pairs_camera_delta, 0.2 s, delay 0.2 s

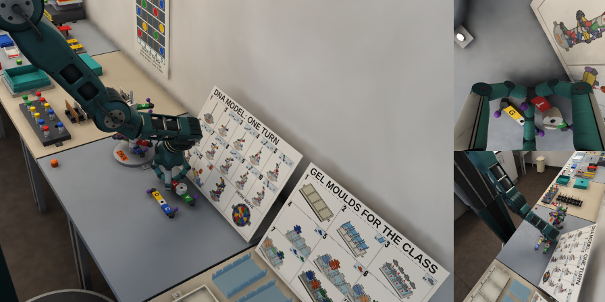R -182 103 1484, -6 80 59, 87 34 -36, 19, tips 0 -14 135, 17 10 136, -17 10 136. Base. Camera 1016, 8 -79 -61

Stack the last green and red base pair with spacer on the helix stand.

position x=+2 y=-21 z=-13 rotation rx=+0.0 ry=+0.4 rz=+0.3 grip=-15 thumb thumb_x=+0 thumb_y=+1 thumb_z=-1 index index_x=-4 index_y=-2 index_z=-2 middle middle_x=+6 middle_y=-3 middle_z=-3 | base forward=+0 left=+0 turn_left=+0.0
